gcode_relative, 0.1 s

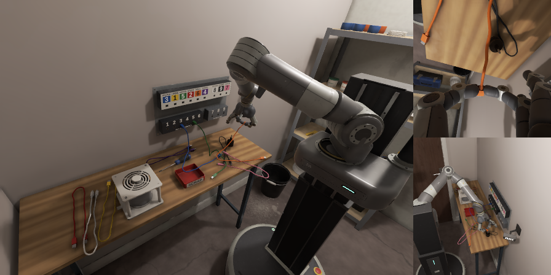R -85 -536 984, -35 -21 -91, 34 -94 8, 8, tips 0 -18 157, 30 95 176, 0 13 159, -30 94 177. Base. Camera 772 140 1562, -54 -64 -55, -79 61 7

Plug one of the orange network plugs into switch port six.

G91 G1 X14.4 Y-13.4 Z10.7 A-0.2 B-0.3 C6.6 S0.0
